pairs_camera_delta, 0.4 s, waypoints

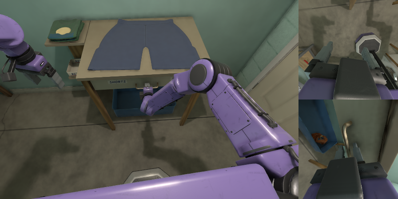R -11 -71 859, -6 -49 87, -4 -87 -49, 30. L -393 -66 562, 0 53 85, 98 17 -11, 94. Base. Head -8 58. Camera 1401, 0 -53 -85

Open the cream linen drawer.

R: position x=+1 y=+6 z=-3 rotation rx=-0.1 ry=+0.0 rz=+0.4 grip=-30 | L: position x=+0 y=-1 z=+0 | base forward=+0 left=+0 turn_left=+0.0
